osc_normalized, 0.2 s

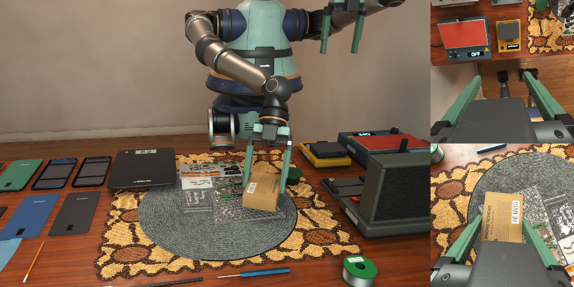R 705 -150 797, 51 -24 -83, -43 -90 -1, 71. L 442 120 1057, 0 0 -100, 0 -100 0, 80. Camera 1332 -350 1186, -91 13 -40, 14 99 1

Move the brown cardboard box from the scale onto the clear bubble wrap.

[0.003, 0.004, -0.080, 0.000, 0.000, 0.000, -0.72, 0.000, 0.000, 0.000, 0.000, 0.000, 0.000, -1.00]
